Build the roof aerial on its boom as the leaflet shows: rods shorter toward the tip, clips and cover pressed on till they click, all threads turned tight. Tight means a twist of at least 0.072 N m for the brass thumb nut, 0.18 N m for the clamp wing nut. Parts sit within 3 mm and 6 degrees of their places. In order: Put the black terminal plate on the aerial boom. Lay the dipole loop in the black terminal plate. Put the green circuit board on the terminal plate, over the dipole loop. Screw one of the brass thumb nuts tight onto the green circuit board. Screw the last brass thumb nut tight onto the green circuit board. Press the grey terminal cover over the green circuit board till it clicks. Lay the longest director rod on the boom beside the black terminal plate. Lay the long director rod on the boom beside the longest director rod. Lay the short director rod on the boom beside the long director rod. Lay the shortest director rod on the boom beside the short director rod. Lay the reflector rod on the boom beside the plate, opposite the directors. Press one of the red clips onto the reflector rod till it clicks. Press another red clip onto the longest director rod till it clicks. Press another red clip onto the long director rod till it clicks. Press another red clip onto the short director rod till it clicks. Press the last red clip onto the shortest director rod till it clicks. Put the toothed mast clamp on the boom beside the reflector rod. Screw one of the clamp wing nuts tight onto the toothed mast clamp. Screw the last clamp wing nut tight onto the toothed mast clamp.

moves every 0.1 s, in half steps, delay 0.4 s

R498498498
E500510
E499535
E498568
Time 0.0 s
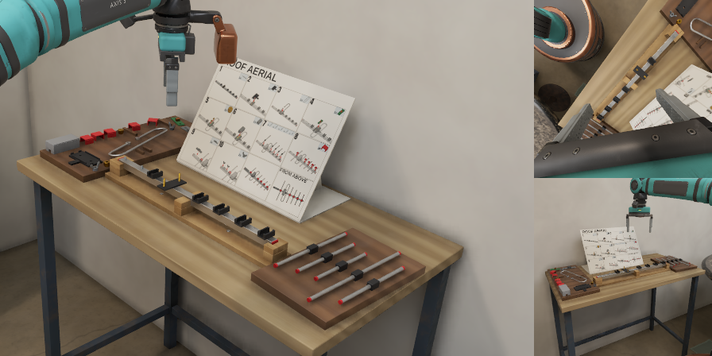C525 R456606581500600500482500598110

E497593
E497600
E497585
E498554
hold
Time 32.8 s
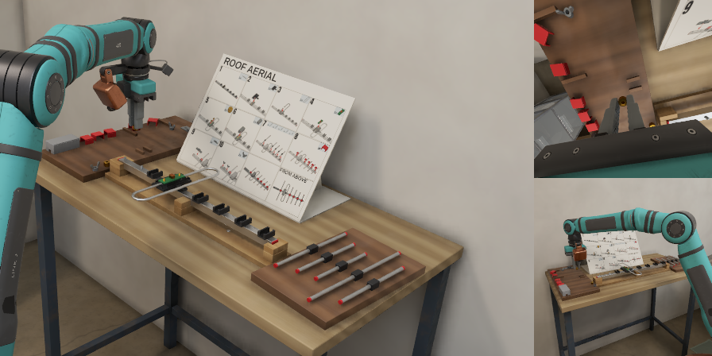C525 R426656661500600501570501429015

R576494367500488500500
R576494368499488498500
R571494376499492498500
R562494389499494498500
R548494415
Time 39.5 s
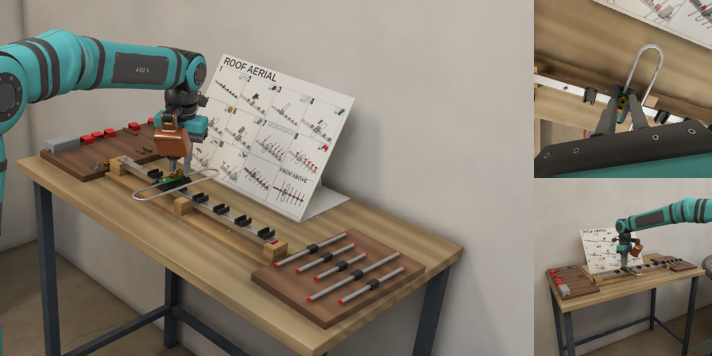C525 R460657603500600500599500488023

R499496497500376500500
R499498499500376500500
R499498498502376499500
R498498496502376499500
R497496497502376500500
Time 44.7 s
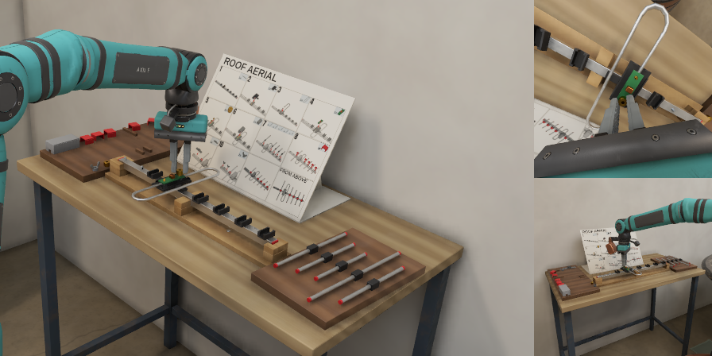C525 R460657603500600500401500510015

R498496499500626500500
R499498497498626499500
R499496498498624499500
R498496498498624500500
R498496498500624500500
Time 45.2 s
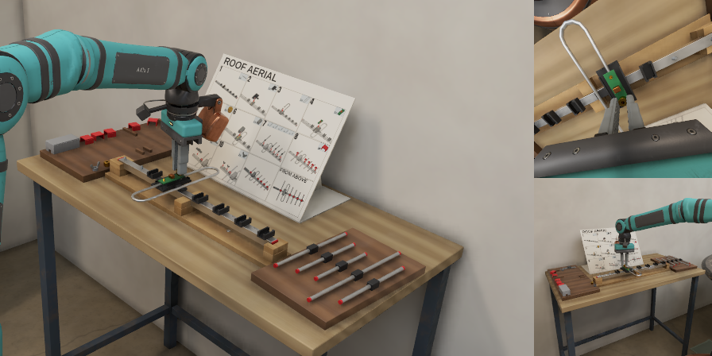C525 R460657603499600500453500589015

R499496498498624501500
R499496498498624501500
R499496498498624501500
R498496499500624500500
R499496497500624500500
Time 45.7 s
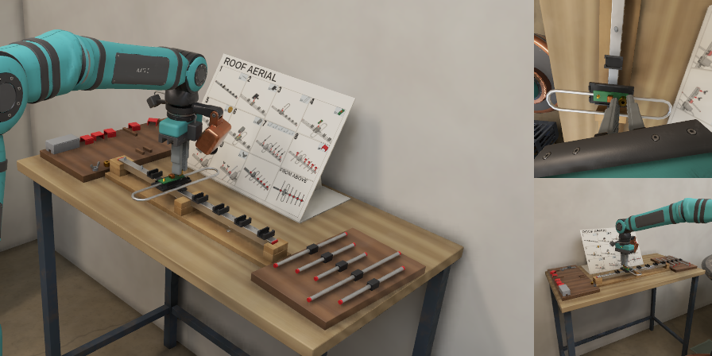C525 R460657603499600501549500587015

R499496498500618500500
R498496498500580500500
R498496498500538500500
hold
hold
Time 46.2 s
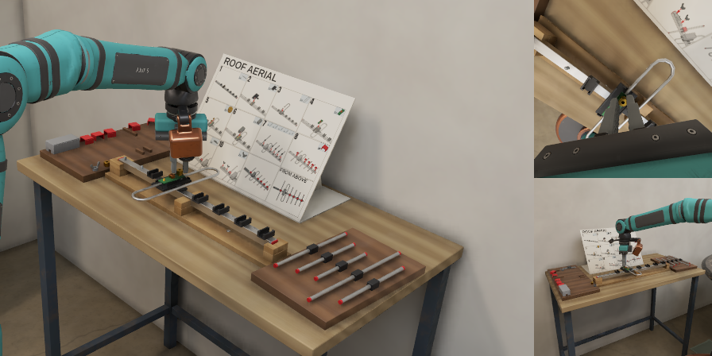C525 R460657603500600501600500508015

hold
R499496498500500500510
R499496498500500500508
hold
hold
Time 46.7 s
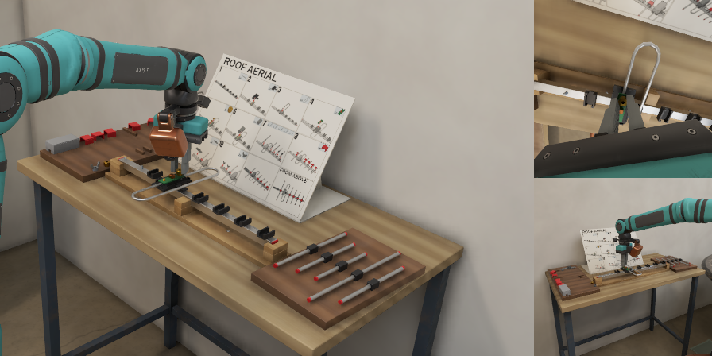C525 R460657603500600500596500473015

R498496499500476500500
R498496499500434500500
R498498499500398500500
R498498496500382500500
R498498496500378500500
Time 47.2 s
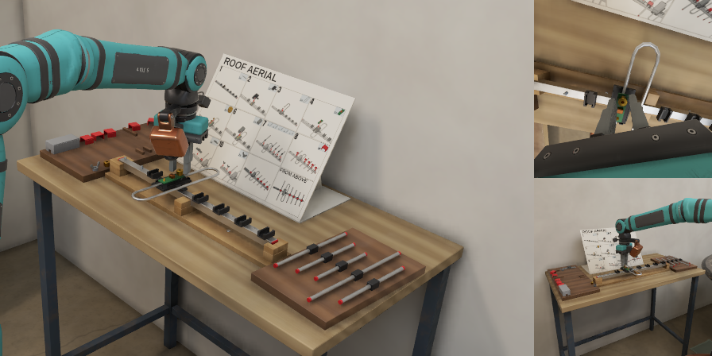C525 R460657603500600500596500473023

R499496498500376500500
R499496497500374500500
R498498499500374500500
R497498497500376500500
R499498498502376499500
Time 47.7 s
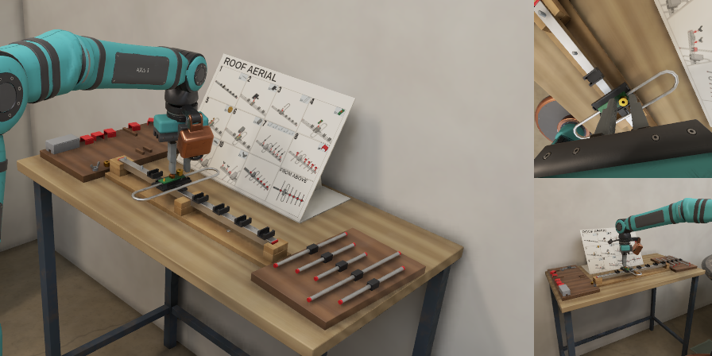C525 R460657603500600500586500552023

R499496498502376499500
R500496498502376500500
R498496498500376500500
R499498498500376500500
R497498496500376500500
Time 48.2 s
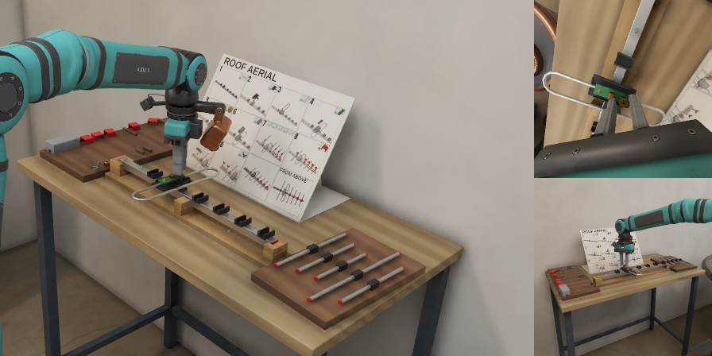C525 R460657603500600500504500600023

R498498496500376500500
R499496498500376500500
R499496498501376502500
R499496498501376502500
R500498498500376500500
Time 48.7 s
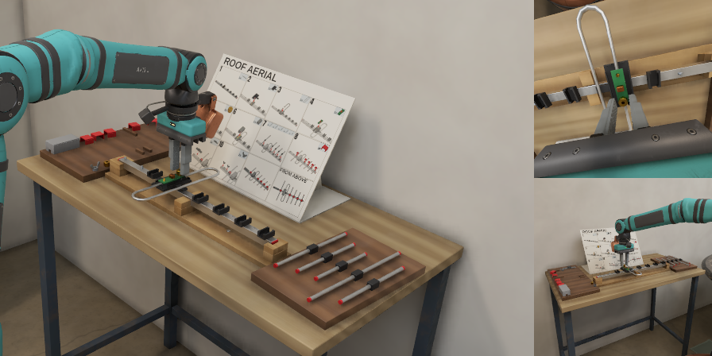C525 R460657603500600499419500558023

R498498498500376500500
R499498498500376500500
R499496497500376500500
R498496499500376500500
R499496498500376500500
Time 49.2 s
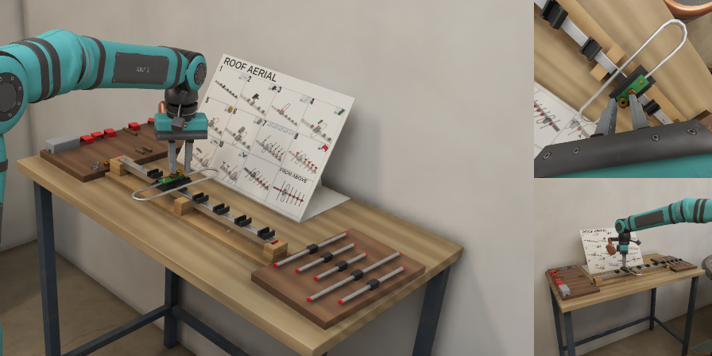C525 R460657603500600499407500464023

R499498498500376500500
R499498498500376500500
R498498498500376500500
R498496498500376500500
R499496498500376500500
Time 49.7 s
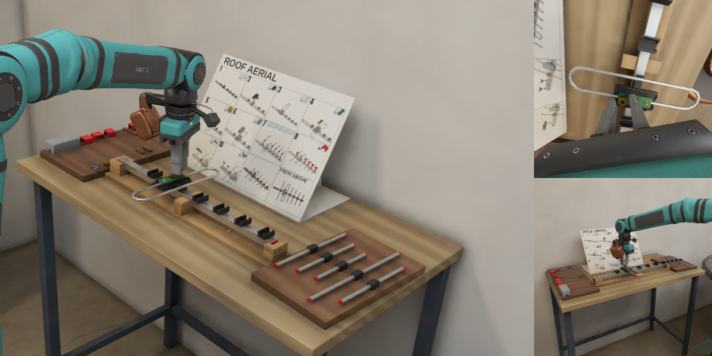C525 R460657603501600500478500402023

R498496499500398500500
R498498499500440500500
hold
hold
R499496498500502500484
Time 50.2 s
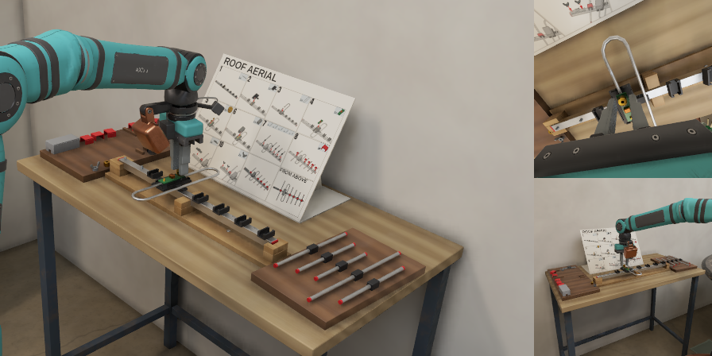C525 R460657603500600501569500428023

hold
hold
hold
hold
hold
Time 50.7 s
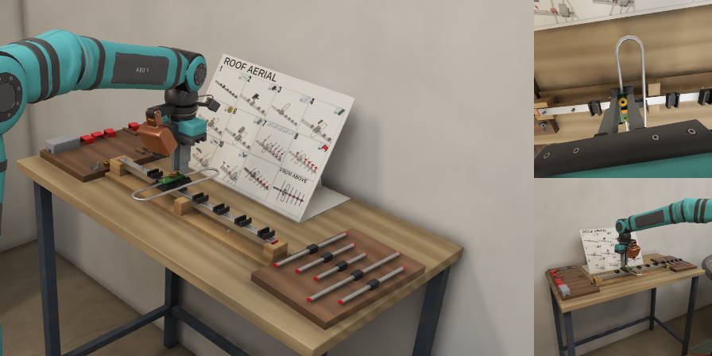C525 R460657603500600501580500440015

R498496497500542500500
R498496497500586500500
R499496498500618500500
R500498497500624500500
R499498497500624500500
R499498497500624500500
R498496498500624500500
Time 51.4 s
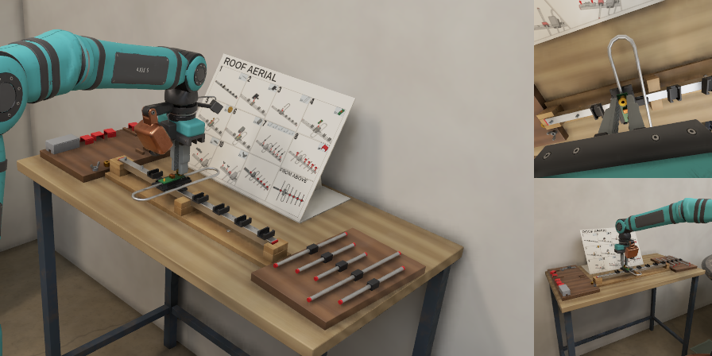C525 R460657603500600500564500423015

R498496498500624500500
R499496496500624500500
R498496496500624500500
R497496497500624500500
R498496499500624500500
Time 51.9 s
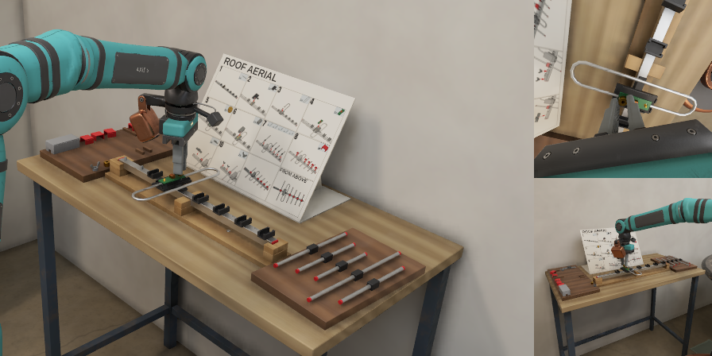C525 R460657603500600500471500404015

R499496497500624500500
R499496498500624500500
R498496498500624500500
R498496498500624500500
R497496497500624500500
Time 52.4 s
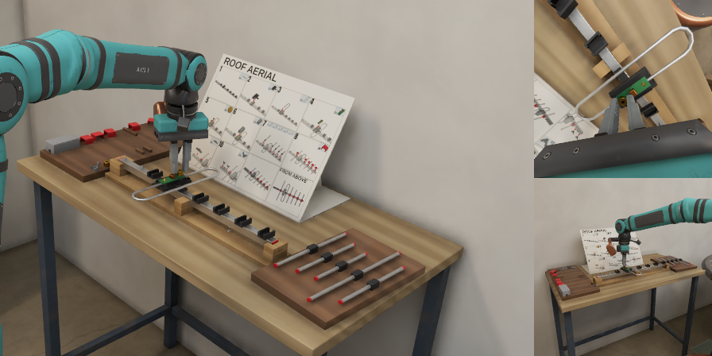C525 R460657603500600500404500471015

R496496497500624500500
R497496497500624500500
R498498499500624500500
R498498499498624499500
R499496498498624499500
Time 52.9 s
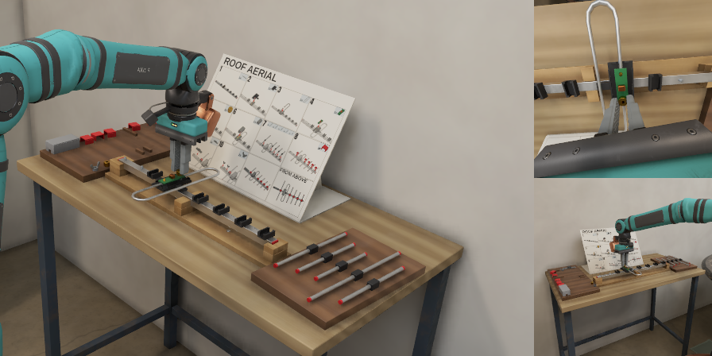C525 R460657603500600500423500564015

R498496498498624500500
R498496498500624500500
R499496498500624500500
R499496498500624500500
R499496498500624500500
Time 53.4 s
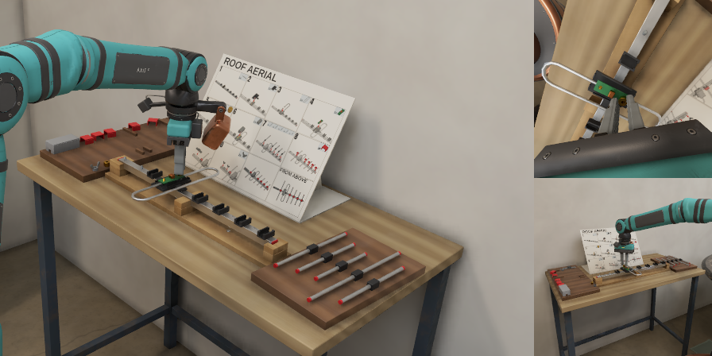C525 R460657603499600500511500599015

R498496499500624500500
R499496497499624502500
R499496498499618502500
R498496498500580500500
R498496498500540500500
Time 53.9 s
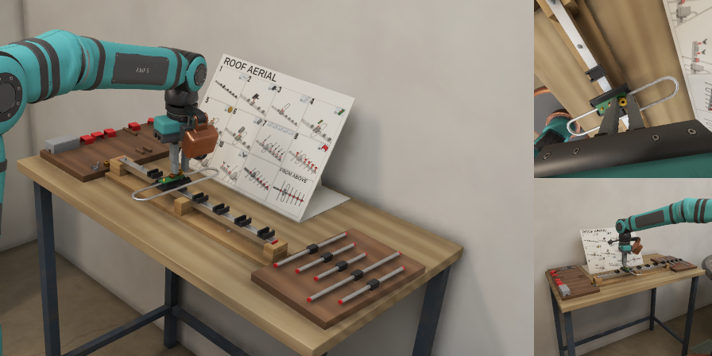C525 R460657603500600501589500546015

hold
hold
hold
R499496498500498500510
R499496498500498500508
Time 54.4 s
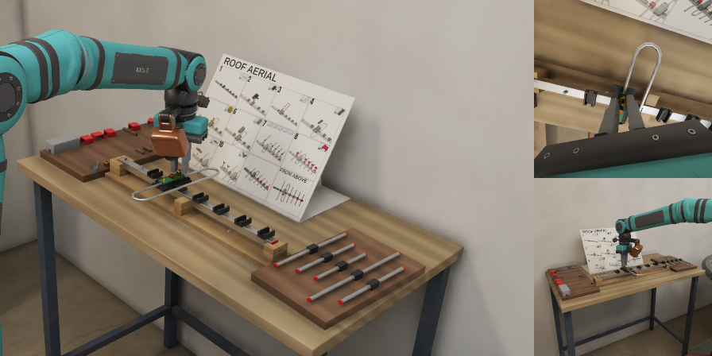C525 R460657603500600500596500474015

hold
hold
R497498497500494500500
R497498497500458500500
R498496499500416500500
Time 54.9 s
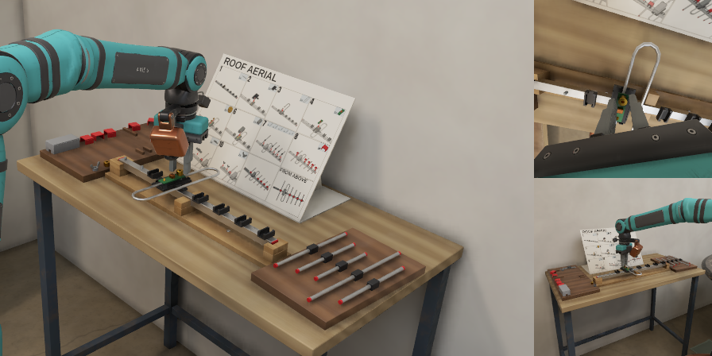C525 R460657603500600500596500473023

R498496498500386500500
R498496498500376500500
R498498498500376500500
R499498497502376501500
R499498497502376501500
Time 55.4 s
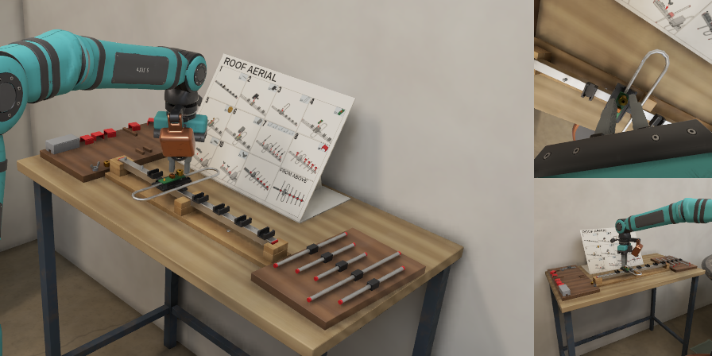C525 R460657603500600500600500506023

R500496497500376500500
R499496498502376499500
R497498499502376499500
R497498497502374500500
R498496496500376500500
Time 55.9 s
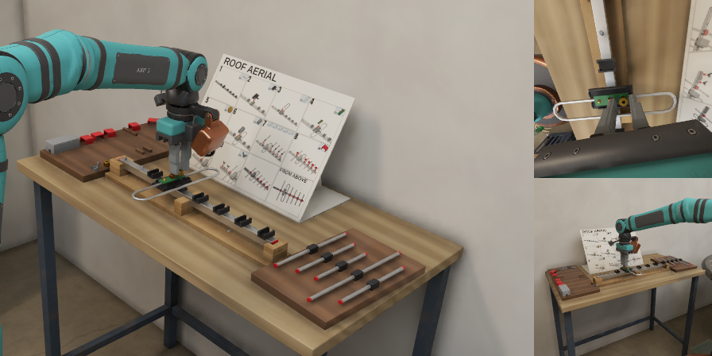C525 R460657603499600500550500586023

R498496498500376500500
R499496497500376500500
R499498497500376500500
R500498497500376500500
R499498498500376500500
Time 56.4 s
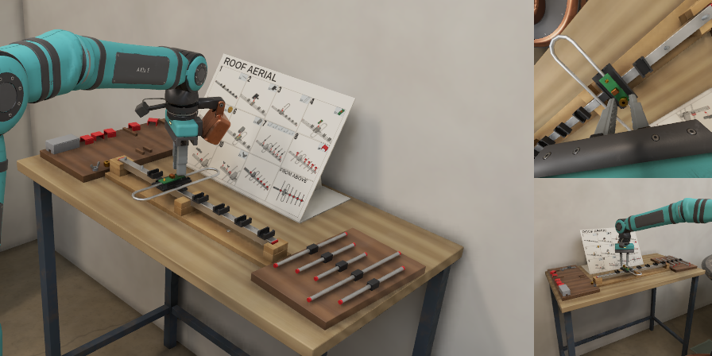C525 R460657603499600499456500590023

R499498498503376501500
R498496498502376502500
R498496498500376500500
R498496498500376500500
R499498497500376500500
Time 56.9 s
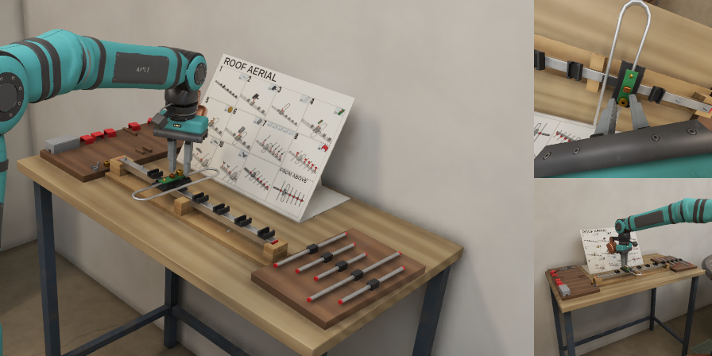C525 R460657603500600499401500512023

R499498497500376500500
R499498499500376500500
R499496498500376500500
R499496498500376500500
R500496498500376500500
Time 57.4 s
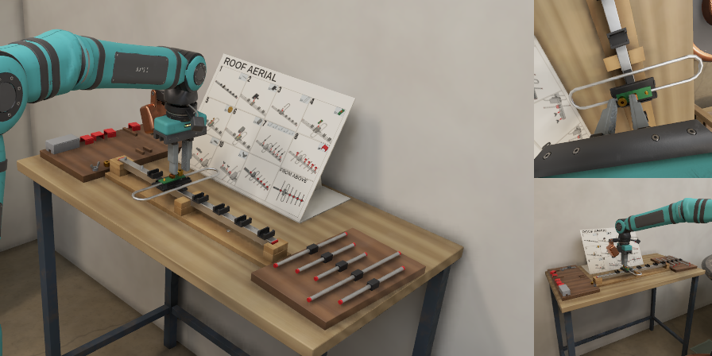C525 R460657603500600500435500424023

R498498500500374500500
R498498500500374500500
R498498499500382500500
R499496497500420500500
hold
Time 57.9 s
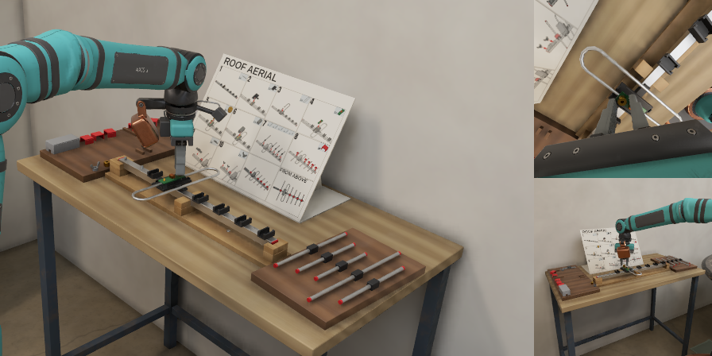C525 R460657603500600500528500404023

hold
R499498498499500498484
hold
R499498498500500500500
hold
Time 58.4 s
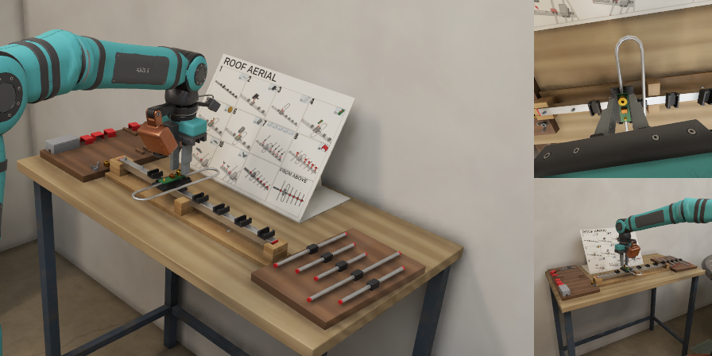C525 R460657603500600501581501441023

R498498497
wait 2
R499498498500544500500
R499498498500588500500
R499498498500618500500
R497498497500622500500
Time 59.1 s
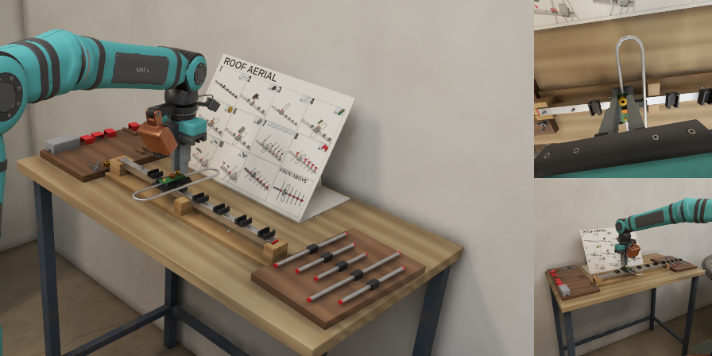C525 R460657603500600500581500441015

R499498497500624500500
R499498497500624500500
R498498498500624500500
R498498498500624500500
R497498497502624499500
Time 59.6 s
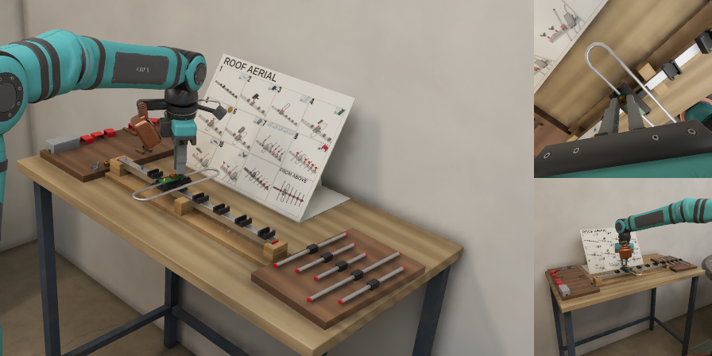C525 R460657603500600500521500402015

R498498496502624499500
R497498497500624500500
R500498497500624500500
R499498497500624500500
R499498497500624500500
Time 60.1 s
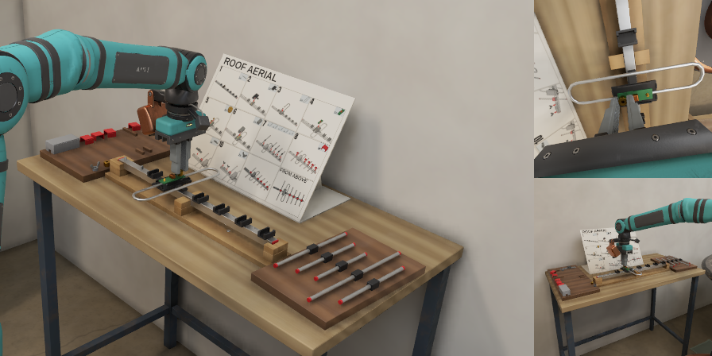C525 R460657603500600500430500429015

R498498498500626500500
R498496498500626500500
R497496497500624500500
R496496497500624500500
R497498497500624500500
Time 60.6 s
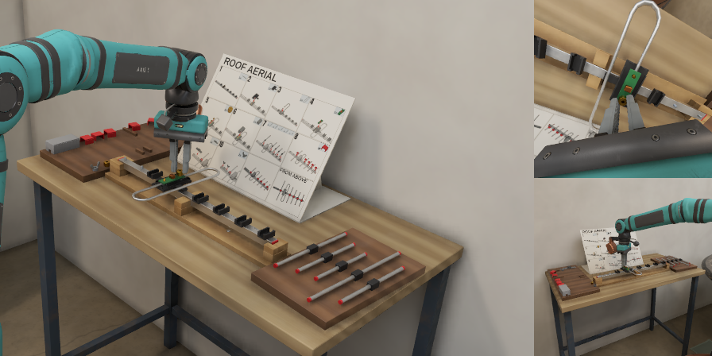C525 R460657603500600500402500519015

R498498499498624499500
R498498499498624499500
R499498498498624499500
R498496498500624500500
R498496498500624500500
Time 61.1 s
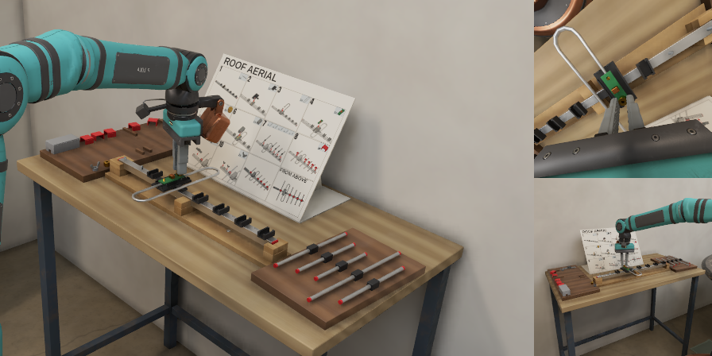C525 R460657603499600500462499593015

R497496499500624500500
R499496498500624500500
R499496498500624500500
R500496497500624500500
R499496497500624500500
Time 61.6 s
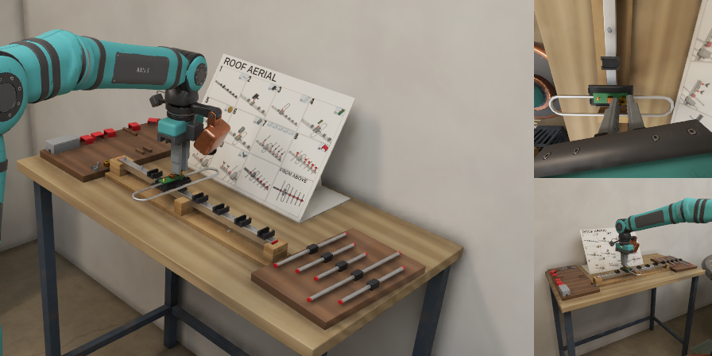C525 R460657603500600500556500583015

R499496498500618500500
R498496498500582500500
hold
hold
hold
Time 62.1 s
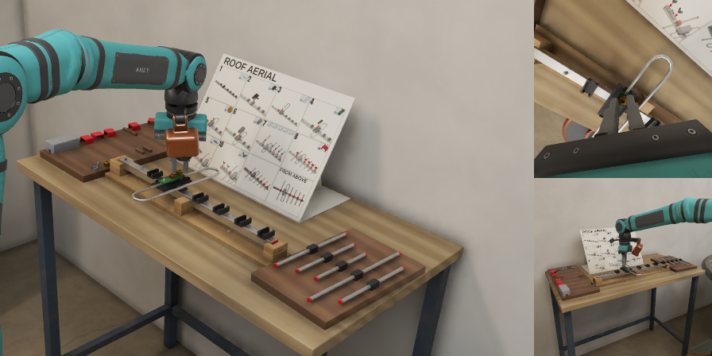C525 R460657603500600500600500499015

hold
R499496498500500500510
R499496498500500500508
hold
R498498499
R498498499500478500500
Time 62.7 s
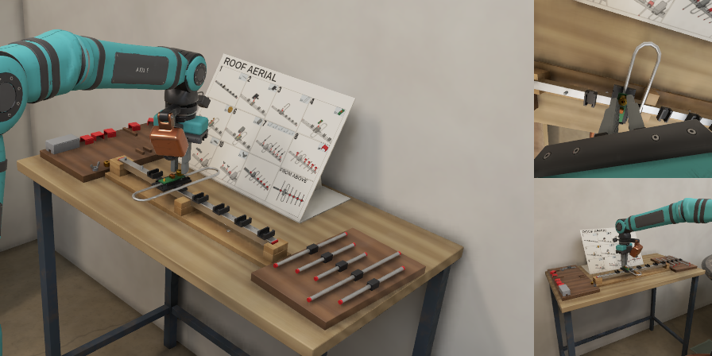C525 R460657603500600500596500473015

R498498499500438500500
R498498499500404500500
R498498496500388500500
R498496496502384500500
R498496498502382500500
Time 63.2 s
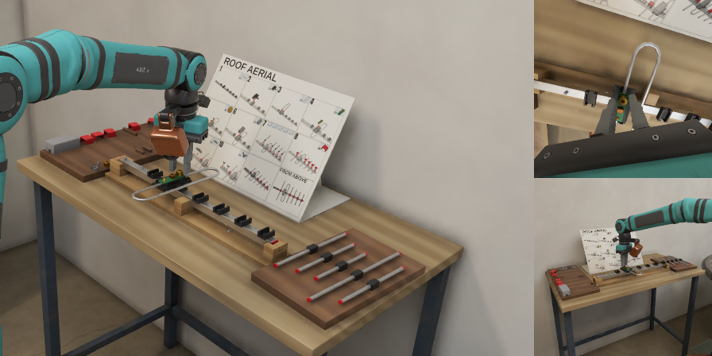C525 R460657603500600500597500476023

R499496497500382500500
R498498499500384500500
R499498499500384500500
R499498498502384499500
R498496496502382499500
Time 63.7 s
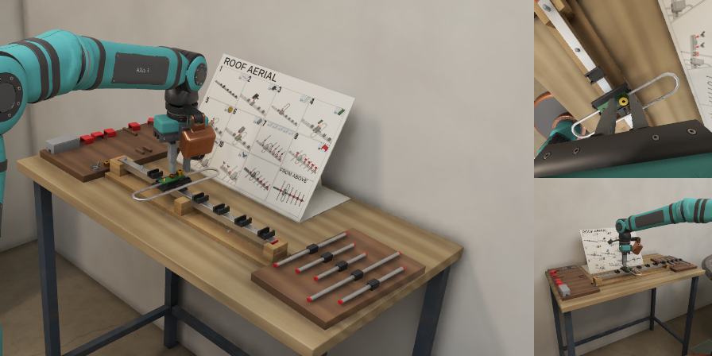C525 R460657603499600500583500556023

R499496496502382500500
R498496498500384500500
R498498498500384500500
R499498497500384500500
R499498497500384500500
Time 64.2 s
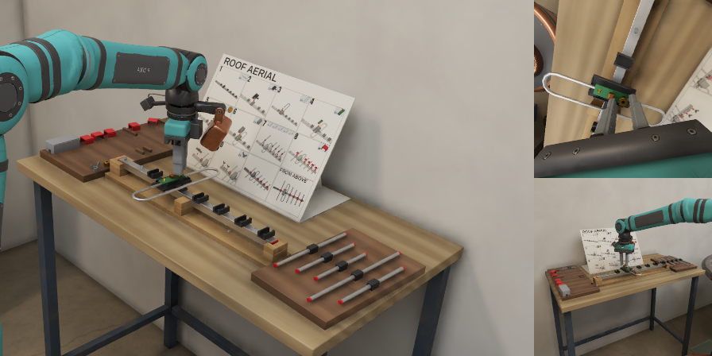C525 R460657603499600500505500600023

R500500497500396500500
R499504498500422500500
R499506498503442501500
R499502498503454501500
R499498498500464500500
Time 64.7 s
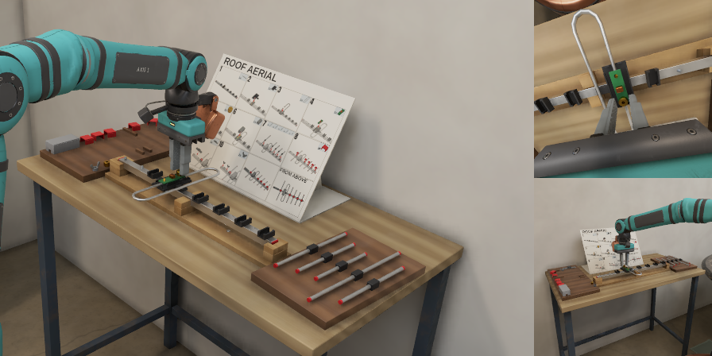C525 R460657603500600499423500564023

hold
R498498498
hold
R497496496502500500484
hold
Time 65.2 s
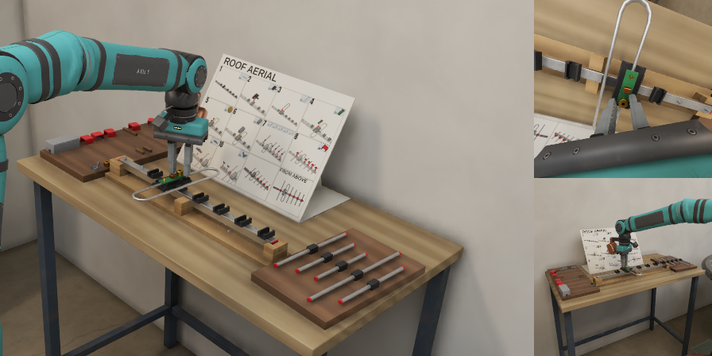C525 R460658603500600500402500519023

hold
hold
hold
hold
R500498498500544500500
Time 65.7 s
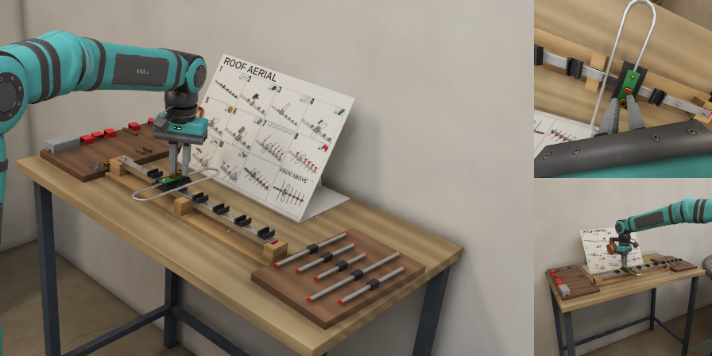C525 R460658603500600500401500516015

R500498498500586500500
R500498498500616500500
R497496499500620500500
R499496498500622500500
R499496499500614500500
R498496499500578500500
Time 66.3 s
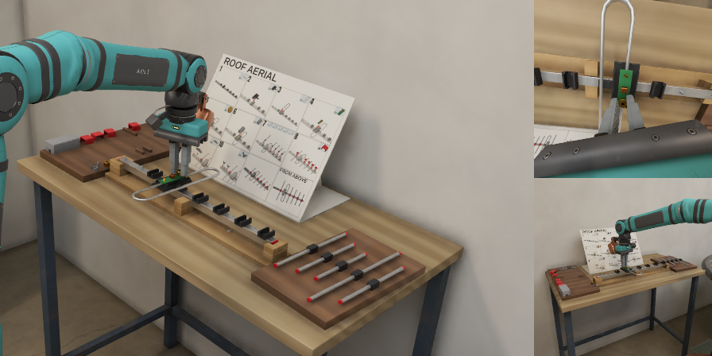C525 R460659603500600500412500547015

R499496497500538500500
R499496498
hold
hold
R499496498500500500510
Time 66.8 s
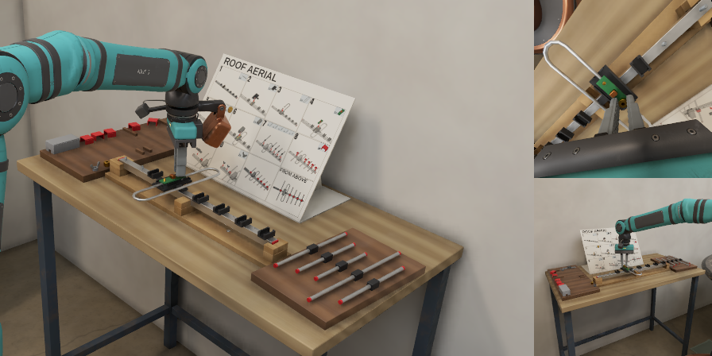C525 R460659603499600500474500596015

R499496498500500500508
hold
hold
R499498498500492500500
R499498498500456500500
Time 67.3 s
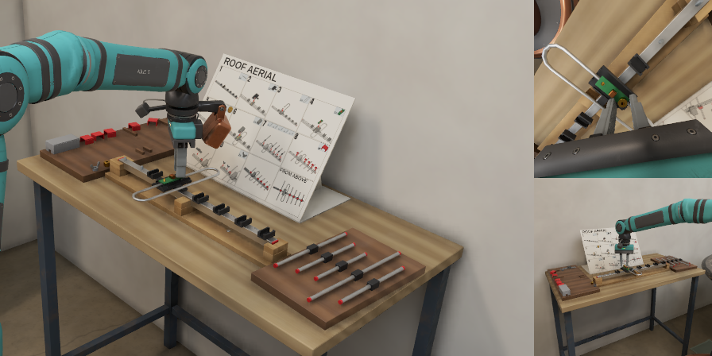C525 R460658603499600500476500597025

R499498498500416500500
R498498499500388500500
R498496499500380500500
R498496499500378500500
R497496497502386499500
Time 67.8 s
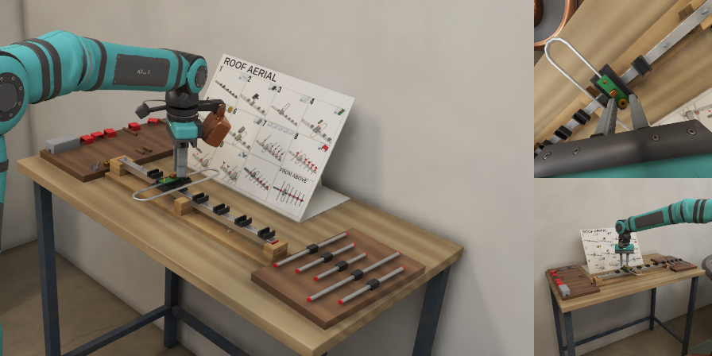C525 R460659603499600500461500592023

R498498497502422499500
R499498496500462500500
R500498498
R500498500500498502484
R498496498
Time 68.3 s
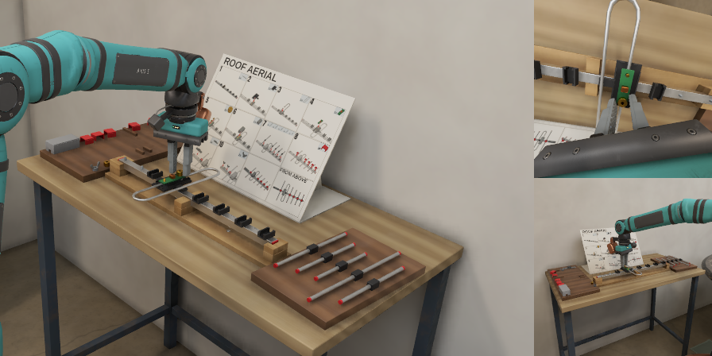C525 R460658603500600499403501525023

hold
hold
hold
hold
R498496498500534500500
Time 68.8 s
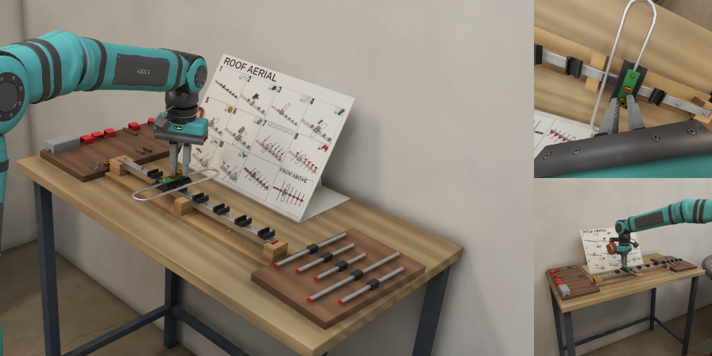C525 R460659603500600499401500516015

R498496498500566500500
R498496498500586500500
R499496496500584500500
R498496496500560500500
hold
hold
